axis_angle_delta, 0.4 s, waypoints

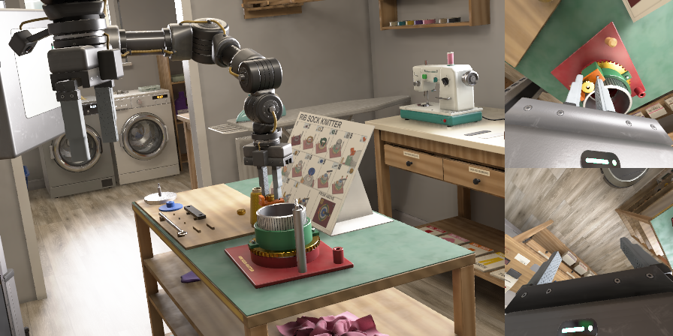R 396 -494 427, 0 0 -100, 0 100 0, 110. L 556 233 146, 0 0 -100, 89 -46 0, 24. Base. Camera 676 -1294 557, -10 97 -22, 99 8 -10

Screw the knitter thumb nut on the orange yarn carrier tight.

right position: 0.0 0.0 0.0
left position: 0.4 -0.5 -0.1; rotation: 0.00 0.00 -1.00 50.2; gripper: 0.0
base: 0.0 0.0 0.0
